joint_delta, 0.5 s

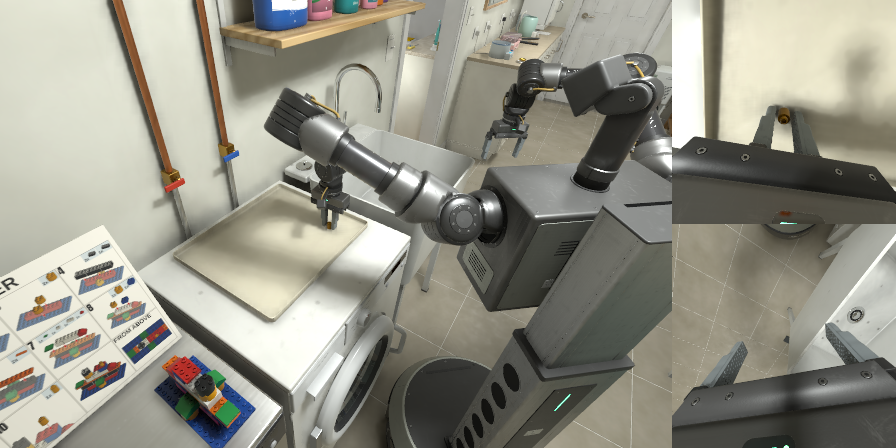R joints 120 16 -117 86 -75 30 156, 576 -173 142, 0 0 -100, 0 100 0, 110. L joints -38 124 16 121 -54 9 102, 399 464 22, 0 0 -100, 63 78 0, 24. Torso joints 648. Base. Camera -460 598 733, 76 -14 -63, -15 -99 3

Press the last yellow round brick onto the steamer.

L500500500500500500500476 B500500500
